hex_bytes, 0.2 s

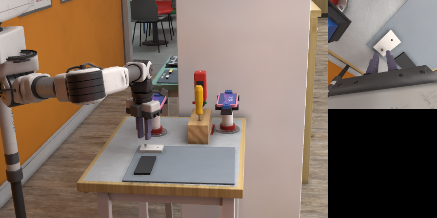R -86 604 1615, 1 100 -1, 78 -1 -63, 22. Base. Camera 665, -1 30 95, 100 3 0

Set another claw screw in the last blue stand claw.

8058048D5800800800CCB800800800
